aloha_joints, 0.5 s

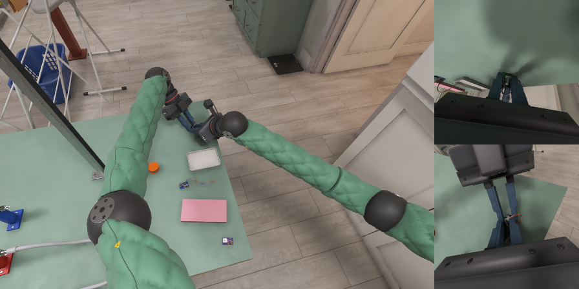R joints 49 -6 -55 70 -151 54 9, 902 362 23, 51 57 -64, 75 -67 0, 14. L joints 68 35 -68 48 103 -104 61, 923 379 16, -41 -46 -79, 74 -67 0, 19. Torso joints 641. Camera 367 365 702, 55 -9 -83, -14 -99 2
[1.188, 0.615, -1.185, 0.844, 1.803, -1.812, 1.063, 0.17, 0.858, -0.109, -0.957, 1.218, -2.630, 0.935, 0.149, 0.12, 0.641]

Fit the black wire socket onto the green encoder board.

[1.189, 0.614, -1.185, 0.840, 1.804, -1.814, 1.061, 0.33, 0.845, -0.054, -0.949, 1.355, -2.632, 1.016, 0.184, 0.12, 0.641]
